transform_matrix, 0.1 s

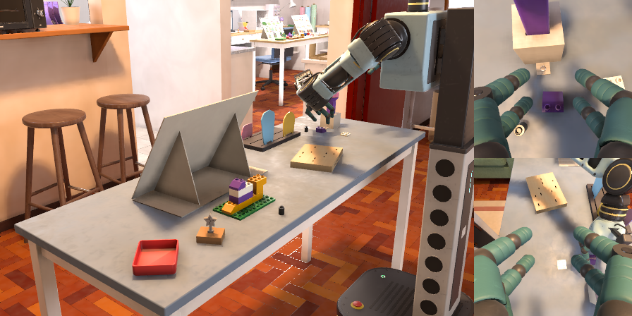R 346 -202 1079, 2 78 -63, 100 -1 2, 44, tips 19 -30 131, 19 30 131, -19 30 131, -19 -30 131. L 485 -166 863, -6 -61 -79, -100 10 0, 48, tips 19 31 131, 19 -33 131, -19 -32 131, -19 32 131. Base. Camera -443 1557 1353, 59 -73 -33, -78 -63 -1
right matrix: -0.014 1.000 0.019 0.346 0.632 -0.006 0.775 -0.202 0.775 0.023 -0.632 1.079; gripper: 0.044; thumb: 0.019 -0.030 0.131; index: 0.019 0.030 0.131; middle: -0.019 0.030 0.131; ring: -0.019 -0.030 0.131
left matrix: -0.075 -0.995 -0.064 0.485 -0.784 0.099 -0.613 -0.166 0.617 0.005 -0.787 0.863; gripper: 0.048; thumb: 0.019 0.031 0.131; index: 0.019 -0.033 0.131; middle: -0.019 -0.032 0.131; ring: -0.019 0.032 0.131
base: 0.000 0.000 0.000

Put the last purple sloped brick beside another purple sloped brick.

right matrix: -0.012 1.000 0.021 0.346 0.631 -0.008 0.776 -0.203 0.776 0.023 -0.631 1.078; gripper: 0.043; middle: -0.019 0.029 0.131; ring: -0.019 -0.030 0.132
left matrix: -0.076 -0.995 -0.058 0.485 -0.785 0.096 -0.612 -0.166 0.615 -0.001 -0.789 0.834; gripper: 0.038; thumb: 0.019 0.026 0.130; index: 0.019 -0.025 0.130; middle: -0.019 -0.025 0.130; ring: -0.019 0.024 0.130
